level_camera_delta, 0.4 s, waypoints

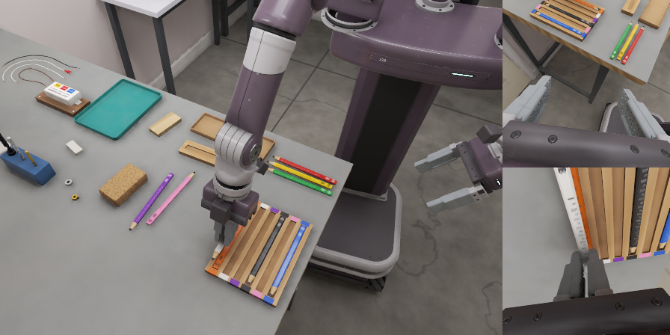R -44 659 358, -13 96 -24, 89 1 -46, 11. L 358 576 426, -73 68 1, 9 8 99, 94. Camera 1522, 1 78 63, 100 -1 0

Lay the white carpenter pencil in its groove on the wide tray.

R519505490500499500489 L500500500500500500500
